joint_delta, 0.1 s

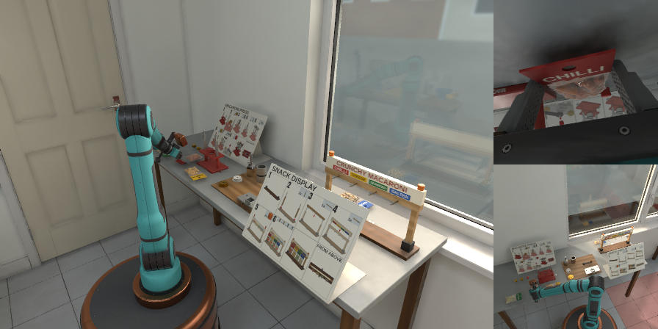R joints -82 -5 127 -56 47 95, 272 542 25, 65 28 -71, -39 92 0, 73. Base. Camera 98 -1203 779, 27 87 -42, 95 -31 -2

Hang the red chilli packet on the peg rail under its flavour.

R496466449547550423493 B500500500
